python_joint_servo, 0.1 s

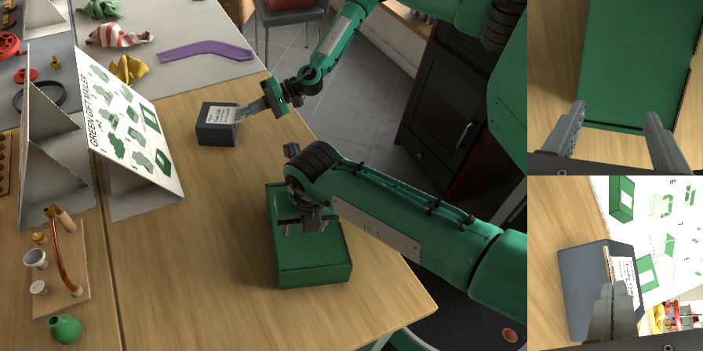R joints 82 66 -111 107 -20 -34 29, 697 -362 87, 94 15 -30, 32 -8 95, 0. L joints 109 27 -113 90 111 -69 -36, 631 95 166, 0 -14 -99, -100 3 -1, 58. Torso joints 590. Base. Camera 746 473 798, -7 -64 -77, -99 15 -3
right.servo_j([1.436, 1.152, -1.945, 1.862, -0.347, -0.590, 0.499])
right.gripper.move(0.000)
left.servo_j([1.896, 0.479, -1.979, 1.577, 1.944, -1.205, -0.627])
left.gripper.move(0.058)
torso.move(0.590)
base.move(0.000, 0.000, 0.000)

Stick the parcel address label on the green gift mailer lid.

right.servo_j([1.496, 1.181, -1.968, 1.916, -0.246, -0.590, 0.422])
left.servo_j([1.899, 0.481, -1.979, 1.584, 1.943, -1.205, -0.623])
